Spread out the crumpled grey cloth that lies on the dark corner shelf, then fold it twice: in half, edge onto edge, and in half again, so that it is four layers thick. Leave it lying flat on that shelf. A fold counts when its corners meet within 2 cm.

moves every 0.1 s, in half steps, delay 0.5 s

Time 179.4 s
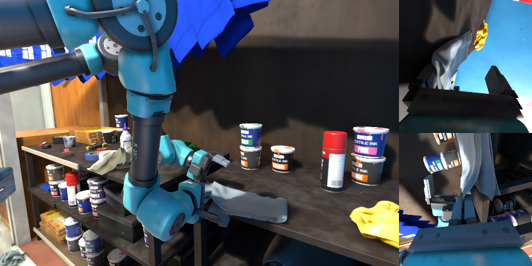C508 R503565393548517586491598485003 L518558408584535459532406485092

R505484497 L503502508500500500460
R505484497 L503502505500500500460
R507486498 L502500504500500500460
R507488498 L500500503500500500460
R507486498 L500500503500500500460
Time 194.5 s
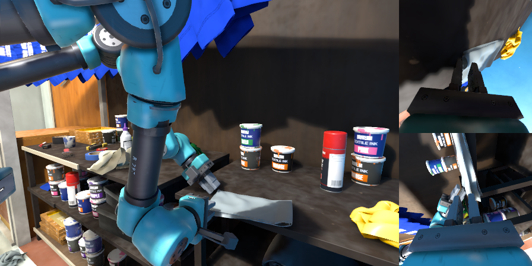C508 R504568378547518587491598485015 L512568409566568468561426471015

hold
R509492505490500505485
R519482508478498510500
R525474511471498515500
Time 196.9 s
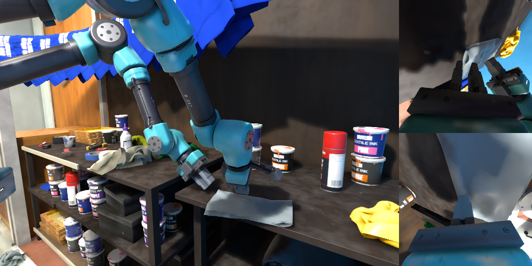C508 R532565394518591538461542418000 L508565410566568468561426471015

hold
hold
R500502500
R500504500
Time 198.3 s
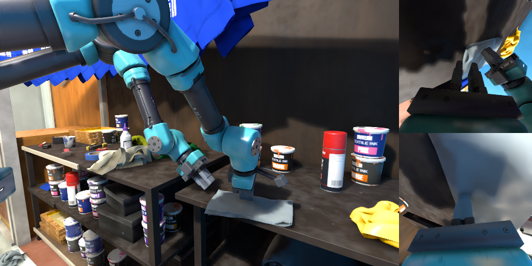C508 R535571397513594533461535415000 L508565410566568468561426471015

R518506531504506495500
R516506530507508495500
R516506524508508497500
R513506522511508499500
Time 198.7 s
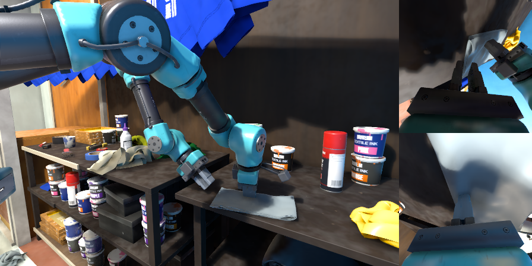C508 R539572403510595528465530411000 L508565410566568468561426471015

R508506512508506499500
R503506505
hold
hold
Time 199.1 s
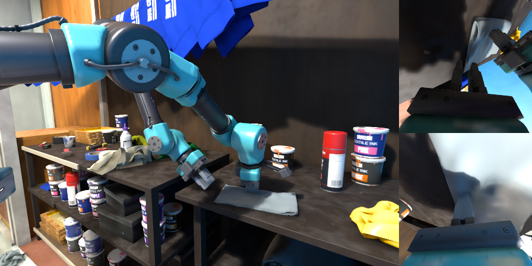C508 R543572409514595529463532413000 L508565410566568468561426471015

R499496502
R500484500
R511472493
R524466484501500498500
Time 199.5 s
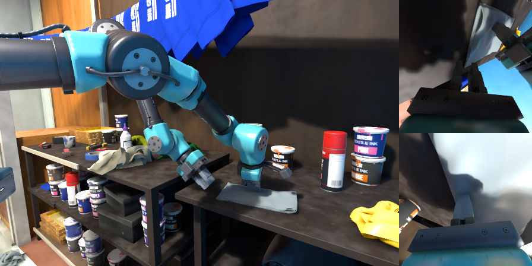C508 R545571411516593534460537416000 L508565410566568468561426471015

R538476472505502497500
R548488462507502498500
R553496456507502498500
R551498456507502495500
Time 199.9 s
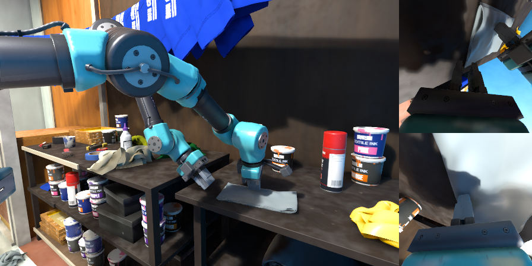C508 R545569411515593534460537416000 L508565410566568468561426471015

R551498456507504495500
R549498458507504495500
R544514464505502497500
R533530473
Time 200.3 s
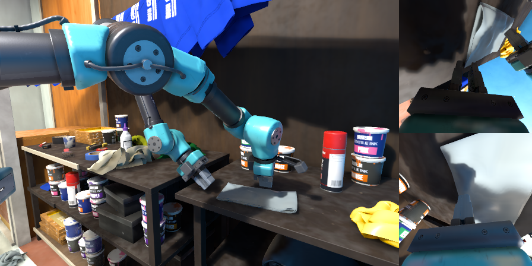C508 R554565405517591537460541418000 L508565410566568468561426471015

R519538484
R508530494501500498500
R503518497
R501506498
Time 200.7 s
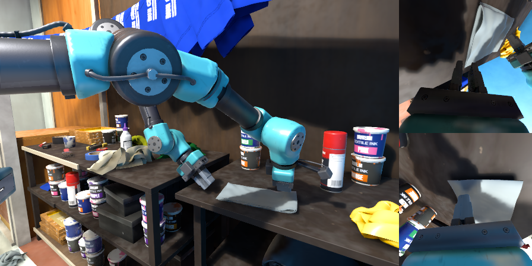C508 R565565395521589541459546421000 L508565410566568468561426471015

R500500500
R498488499
R497474495
R495464493
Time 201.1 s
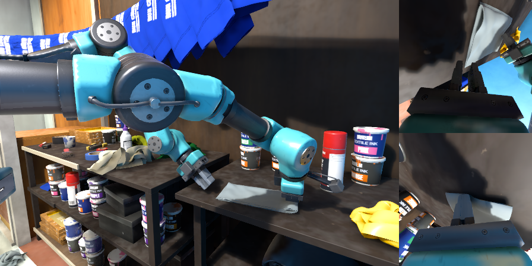C508 R568571392522588542460548422000 L508565410566568468561426471015

R498474496
R498492499
hold
hold
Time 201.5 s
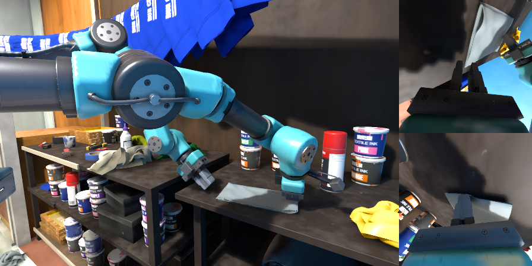C508 R568569392522588542460547422000 L508565410566568468561426471015

R495500485499500502500 L489484501500500500535
R486500470496500502500 L477468502
R481498460 L467456501
R480504462497500503500 L462454501
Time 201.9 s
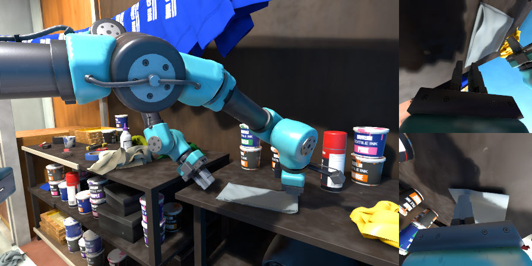C508 R568565391522588542460547422000 L508565410566568468561426471015

R488518468 L462452501
R493532481 L460456500
R498532487 L459456499
R499524492 L457456500
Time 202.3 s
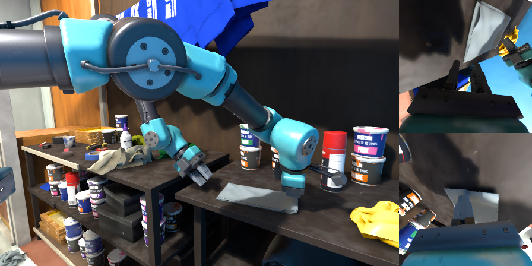C508 R566565387521589541459546421000 L505560411566568468561426471030

R500516497 L459454502
L460456500
R498510499497500500500 L464462498
L472470499
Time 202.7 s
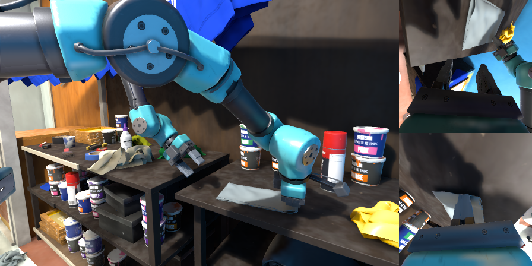C508 R563569381520589540459545421000 L496550411566568468561426471050

R497502500 L484484500
R498492499
R498478496 L500500500
R495464493
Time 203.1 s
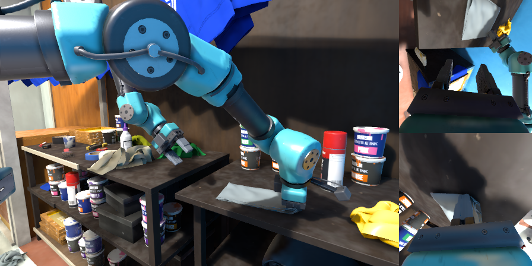C508 R563571380520589540459545421000 L487540411566568468561426471050

R497474495
hold
R500500500
hold
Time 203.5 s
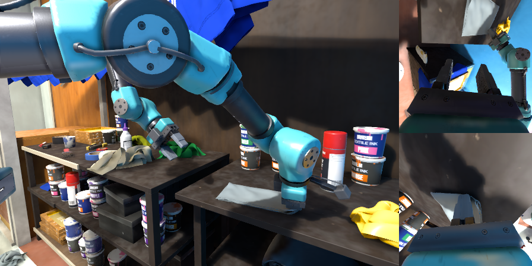C508 R563569380520590539459544420000 L484537411566568468561426471050

R498496499500500500540
R488478492499500502540
R476456485497500503540
R463442479496500502540
R455440472495500503534
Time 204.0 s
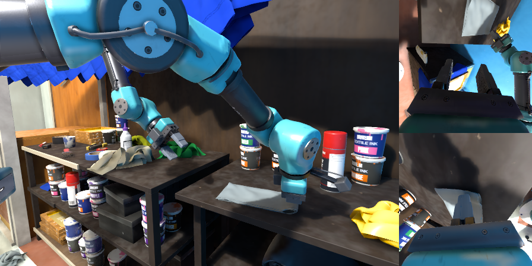C508 R563565379520590539459544420000 L484537411566568468561426471050

R448442466492500503500
R442450460490500505500
R439456458489500507500
R437460454488500508500
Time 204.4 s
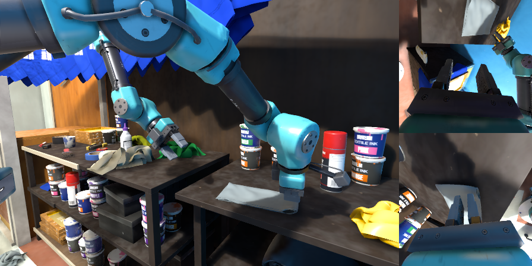C508 R560560377519590538459543420016 L484537411566568468561426471050

R437460454488500508500
R438460455489500507500
R443464459489500507500
R448468463490500505500
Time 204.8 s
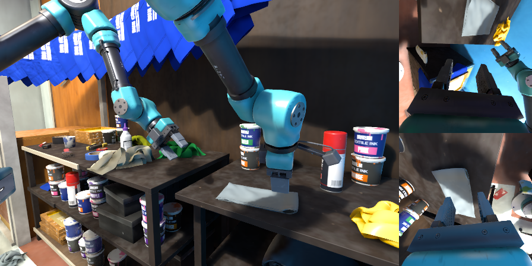C508 R549548370518593533458538418050 L484537411566568468561426471050

R458474469492500503500
R470480477495500503500
R485490487
R495498496499500502500
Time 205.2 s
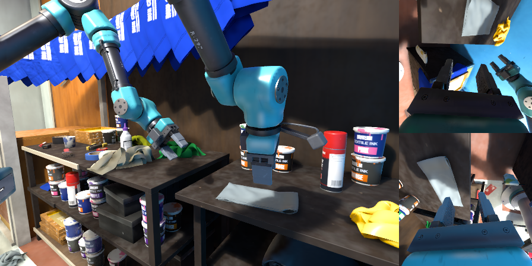C508 R535539360513596525456529415050 L484537411566568468561426471050

hold
hold
hold
hold
